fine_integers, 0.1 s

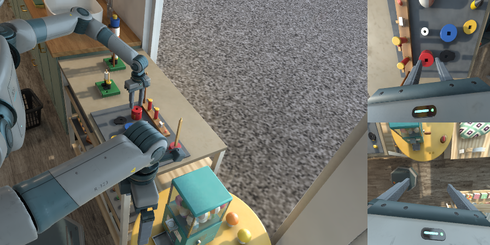R 408 -496 482, 0 0 -100, 0 -100 0, 128. L 618 350 107, 0 0 -100, -93 -36 0, 46. Base. Camera 284 -872 1168, 35 66 -67, 93 -33 16
40804,-49554,48229,-31410,4,34,12800,61806,34950,10726,-25876,17786,87,4553,0,0,0

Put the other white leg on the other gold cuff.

40809,-49597,48235,-31404,12,10,12800,63916,29155,10284,-25882,17802,50,4553,-1,-9,-3
